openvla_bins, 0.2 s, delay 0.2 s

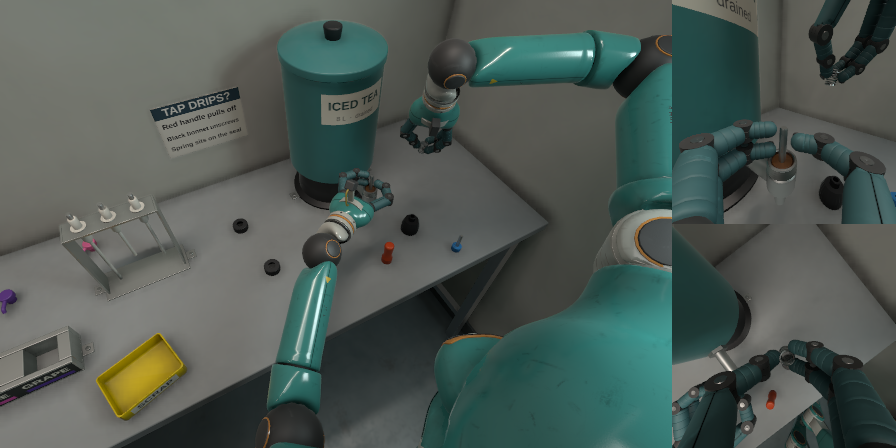R 185 -171 809, 3 32 95, 99 9 -6, 7, tips 0 -12 145, 12 13 146, -12 12 146. L 82 -99 835, 46 -65 61, 89 37 -27, 13, tips 0 15 129, 12 -15 131, -12 -15 131. Base. Camera 756, 1 -62 -78

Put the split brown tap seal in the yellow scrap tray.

128 128 128 128 128 128 0 128 128 128 128 126 127 128 128 128 128 128 128 128 128 128 5 128 126 128 128 130 128 128 130 128 128 128 128
